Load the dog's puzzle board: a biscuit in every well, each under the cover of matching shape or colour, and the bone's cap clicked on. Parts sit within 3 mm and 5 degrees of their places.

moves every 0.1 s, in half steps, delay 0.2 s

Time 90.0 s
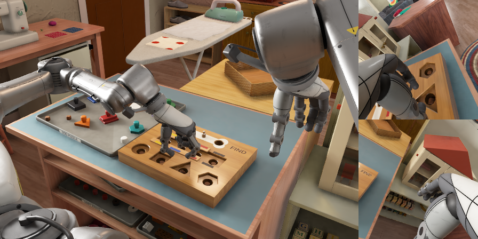C531 R552580372500600500571500570104t509490633i525612635m507613635r489613631e541558272 L502632428505600498403506525017t516472622i517425624m507453579r489457570e404600486

L411496569500492500500
L411500566501492502500e386472507
L411502566501490502500e382464500
L412502568501490502500
L412504568499492503500
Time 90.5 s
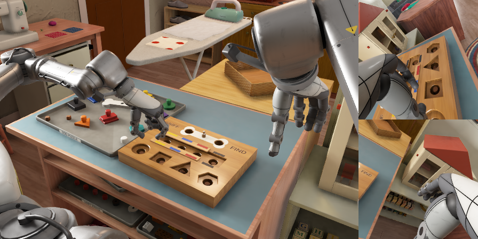C531 R552580372500600500571500570104t509490633i525612635m507613635r489613631e541558272 L477629447506600500402506517018t516473622i517425624m507453580r489457571e369592490

L412502568498492501500
L413502565500492500500
L415502564501492502500
L413502565499490503500
L414502567500490500500
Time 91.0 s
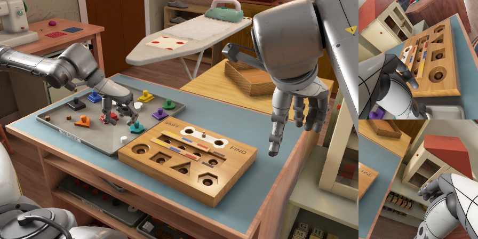C531 R552580372500600500571500570104t509490633i525612635m507613635r489613631e541558272 L456629464506600500401506510018t516473622i517425624m507453580r489457571e343584484

L413502565500492500500
L413500565501492502500
L413500565501492502500
L416502566501492502500
L416502566499490503500
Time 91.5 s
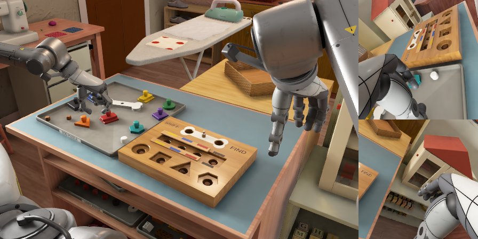C531 R552580372500600500571500570104t509490633i525612635m507613635r489613631e541558273 L432629482506600500400506501018t516473622i517425624m507453580r489457571e320569469

L413504565498490501500
L413510565500492500500
L415524561501492502500
L426538555501492502500
L450552537501494502500
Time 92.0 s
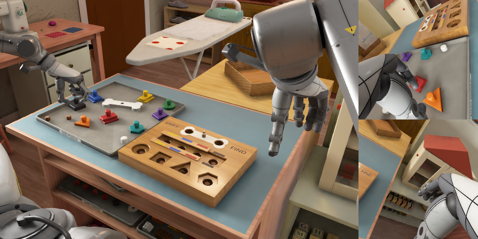C531 R552580372500600500571500570104t509490633i525612635m507613635r489613631e541558273 L409630500506600500400506493018t516473622i517425624m507453580r489457571e312557456

L477560516501496502500
L492552502
L499534498
L501516497
hold
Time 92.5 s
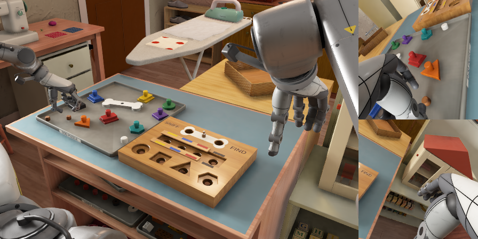C531 R552580373500600500571500570104t509490633i525612635m507613635r489613631e541558273 L400644507506600501401506489018t516473622i517425624m507453580r489457571e311558457

hold
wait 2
L501500497
hold
L501500497
hold
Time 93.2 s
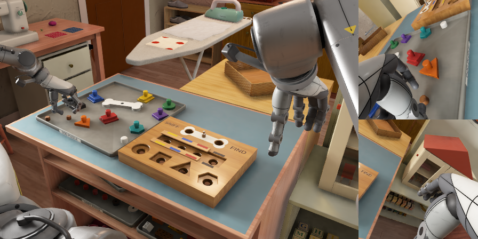C531 R552580373500600500571500570104t509490633i525612635m507613635r489613631e541558273 L401644507505600501401505489018t516473622i517425624m507453580r489457571e312559457

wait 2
L499510498t501496500i501504500
L499520498t501495500i501505500
L499518498t501495500i501505500
L499512498t501495500i500505500
L499508498t500497499i500503499m500500499r500500499
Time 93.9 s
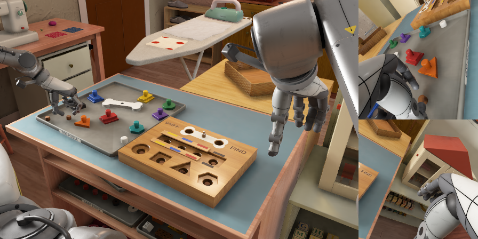C531 R552580373500600500571500570104t509490633i525612635m507613635r489613631e541558273 L401646507505600501401505489013t516470622i518428624m507453580r489457571e312559457

Lt500499500i500501500m500500501r500500501
Lt500498499i500502499m499500500r499500500
Lt500497499i500503499m500500498r500500498
Lt500498500i500503500m500499500r501500500
Lt500497501i500504501r500500501
Lt500497501i500504501
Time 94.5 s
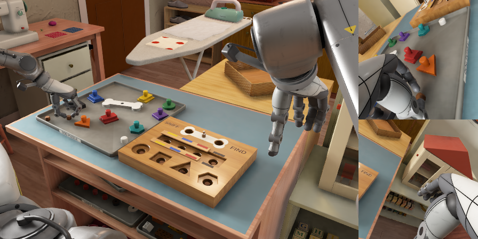C531 R552580373500600500571500570104t509490633i525612635m507613635r489613631e541558273 L401648507505600501401506489005t517465621i518434623m507454579r489457571e312560458

Lt499500500i500501500
Lt500498499i501502498m500500499r500500498
L499502498m500500497r500500497
L499500498t500496499i500504499r500500497
L499494498m500500497r500500497
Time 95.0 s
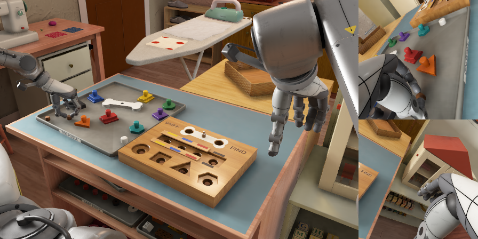C531 R552580373500600500571500570104t509490633i525612635m507613635r489613631e541558273 L401648507505600501401505489003t517464622i519436623m507453579r489457570e312560458

L499488498m500500497r500499497
L499472498
L504452495500498500500
L523436491t500498500i500502499
L546432484500498500500t500501501i500500501m499500506r500501506
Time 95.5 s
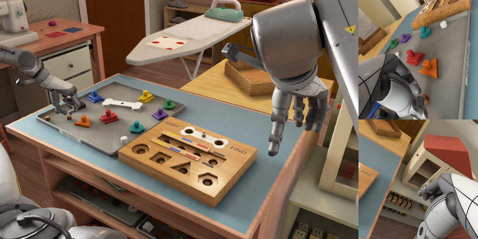C531 R552580373500600500571500570104t509490633i525612635m507613635r489613631e541558273 L401643507505600501401505489000t518460621i519439623m507453574r489456566e312559457

L572448476500496500500t500498501i500503501
L590468472t500497501i500504501
L597486471500498500500t501495500i501505500m500500502r500500501
L564496479t500499500i500501500
L522500490501498497500t501496499i501504498m500500499r500500498
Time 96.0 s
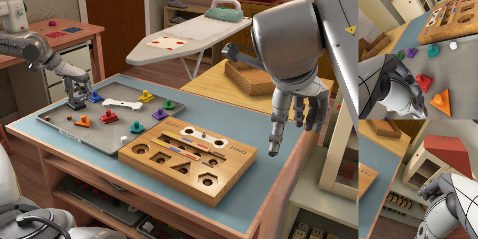C531 R552580372500600500571500570104t509490633i525612635m507613635r489613631e541558273 L418630502505600501401505486000t518458623i519442624m506453580r489457572e314560460

L500500496m500500497r500500497
Lm500500496r500500497
Lm500500497r500500497
Li500504498m500500497r500499497
L497502499i500503499
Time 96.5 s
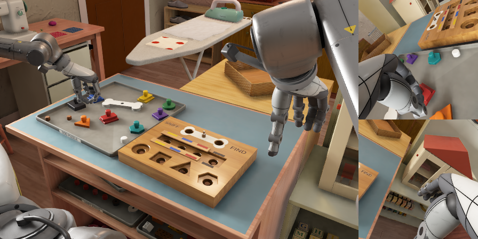C531 R552580372500600500571500570104t509490633i525612635m507613635r489613631e541558273 L424629500505600501401506485000t519456623i520444624m507453577r489457569e316565464

L488500500t499503499i499497499m500500501r500500501
L477500504500502500500t498512500i498487500m500500502r500501504
L461500509t497517500i498482500m500500505r500501505
L446502515500502500500m500500502
L432504519500504500500m500500502
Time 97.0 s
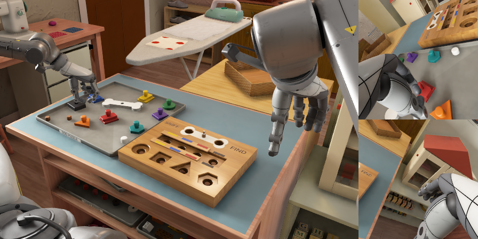C531 R552580373500600500571500570104t509490633i525612635m507613635r489613631e541558273 L421629501506600501401506486003t517463622i519436624m507453577r489457569e315563463

L424510521m500500501
L432530519
L448550514499502503500m500500501
L470558508
L489554502500502500500
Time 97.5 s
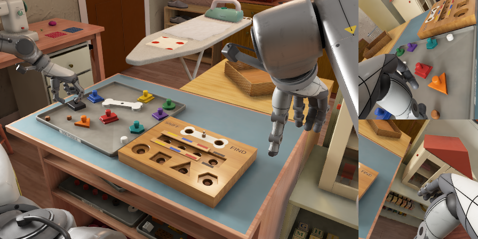C531 R552580372500600500571500570104t509490633i525612635m507613635r489613631e541558273 L403634506506600501401506488018t516474622i517425624m507453580r489457571e311556455

L499540498
L499526498
L499512498
hold
hold
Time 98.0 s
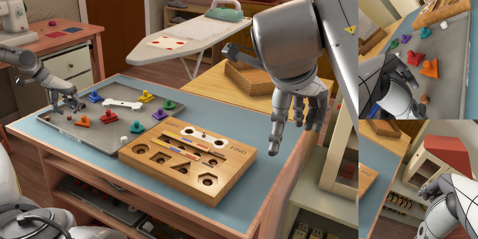C531 R552580373500600500571500570104t509490633i525612635m507613635r489613631e541558273 L401645507506600500401506489018t516474622i517425624m507453580r489457571e312558457

Lt500499500i500501500
L502510496t501496500i501504500
L503518494t501495500i501505500
L501518495t501495500i501505500
L501512497t501495500i500505500
L499506498t500497499i500503499m500500499r500500499
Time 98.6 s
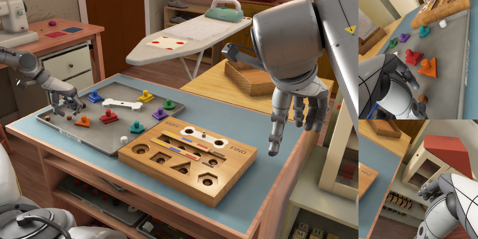C531 R552580373500600500571500570104t509490633i525612635m507613635r489613631e541558273 L401647507505600501401505489014t516470622i518428624m507453580r489457571e312559458

Lt500499500i500501500m500499500r501500500
Lt500499500i500502500
Lt500497499i500503499m500500498r500499498
Lt500498500i500503500m500500501r499500500
Lt501496500i501505500m500500501
